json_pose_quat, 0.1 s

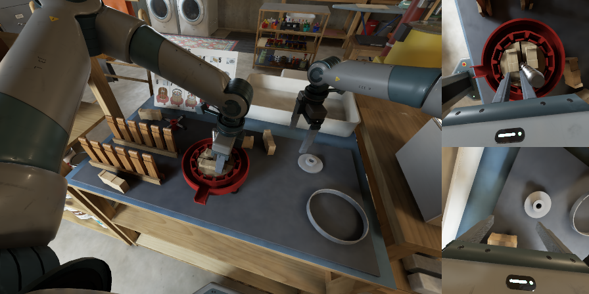R 718 -109 89, 0 0 -100, -95 -32 0, 120. L 496 132 101, 2 14 -99, 100 -1 1, 25. Base. Head 17 46. Camera 134 23 582, 66 20 -72, 29 -96 0
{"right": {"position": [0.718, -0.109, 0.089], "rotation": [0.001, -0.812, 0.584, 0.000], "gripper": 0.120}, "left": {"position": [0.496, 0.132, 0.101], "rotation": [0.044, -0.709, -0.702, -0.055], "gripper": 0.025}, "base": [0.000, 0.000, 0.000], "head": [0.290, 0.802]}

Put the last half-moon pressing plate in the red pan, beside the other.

{"left": {"position": [0.495, 0.133, 0.100], "gripper": 0.000}}
